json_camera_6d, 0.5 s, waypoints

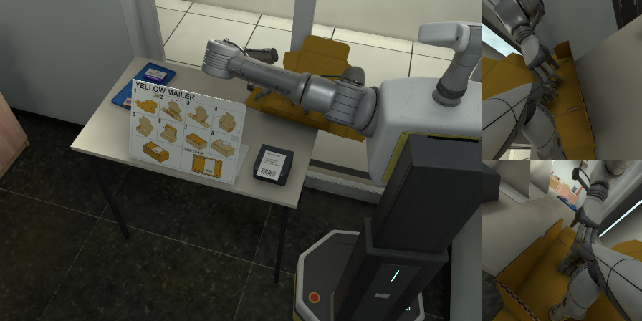R 304 -192 1766, 0 61 79, -92 -32 25, 66, tips 11 5 134, 25 85 135, 6 89 135, -11 88 131. L 135 -238 1792, -5 51 86, -100 -7 -1, 104, tips 7 25 126, 25 -129 124, 6 -129 125, -12 -130 121. Base. Camera 2090, -1 -61 -79
{"right": {"position": [0.304, -0.192, 1.766], "rotation": [-0.401, 0.725, -0.560, -0.916, -0.317, 0.246], "gripper": 0.066, "thumb": [0.011, 0.005, 0.134], "index": [0.025, 0.085, 0.135], "middle": [0.006, 0.089, 0.135], "ring": [-0.011, 0.088, 0.131]}, "left": {"position": [0.135, -0.238, 1.792], "rotation": [-0.055, 0.859, -0.509, -0.997, -0.072, -0.014], "gripper": 0.104, "thumb": [0.007, 0.025, 0.126], "index": [0.025, -0.129, 0.124], "middle": [0.006, -0.129, 0.125], "ring": [-0.012, -0.130, 0.121]}, "base": [0.000, 0.000, 0.000]}

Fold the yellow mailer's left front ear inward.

{"right": {"position": [0.310, -0.185, 1.774], "rotation": [-0.402, 0.724, -0.561, -0.915, -0.302, 0.265], "gripper": 0.050, "thumb": [0.012, 0.013, 0.134], "index": [0.024, 0.081, 0.135], "middle": [0.007, 0.089, 0.137], "ring": [-0.011, 0.089, 0.131]}, "left": {"position": [0.125, -0.244, 1.757], "rotation": [-0.244, 0.701, -0.670, -0.955, -0.294, 0.039], "gripper": 0.104, "thumb": [0.007, 0.028, 0.124], "index": [0.025, -0.129, 0.124], "middle": [0.006, -0.129, 0.124], "ring": [-0.011, -0.130, 0.121]}, "base": [0.000, 0.000, 0.000]}
